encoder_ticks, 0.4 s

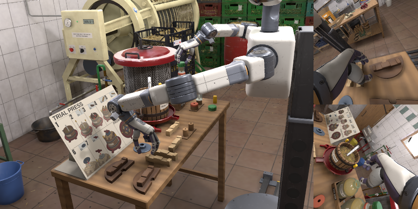R joints 89 74 -79 131 -116 52 -154, 508 -214 1087, 34 1 -94, 76 59 28, 32, tips 15 23 125, 24 70 125, 7 70 125, -10 40 66, -22 39 59. L joints 84 46 -107 63 104 -111 -152, 487 428 879, -10 19 -98, 99 14 -7, 42, tips 15 -19 125, 23 -75 126, 7 -75 125, -10 -40 66, -21 -39 60. Torso joints 700. Base. Camera 25 1417 1530, 35 -86 -38, -93 -35 -7
3056,2887,1148,3537,728,2642,299,32,15,23,125,24,70,125,7,70,125,-10,40,66,-22,39,59,3008,2575,830,2768,3232,784,318,42,15,-19,125,23,-75,126,7,-75,125,-10,-40,66,-21,-39,60,700,0,0,2048

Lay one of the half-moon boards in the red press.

3056,2887,1148,3537,728,2642,298,32,16,23,125,24,70,125,6,70,125,-10,40,65,-21,39,59,2986,2612,800,2809,3150,829,224,42,15,-19,125,23,-75,126,7,-75,125,-10,-40,66,-21,-39,59,700,0,0,2048
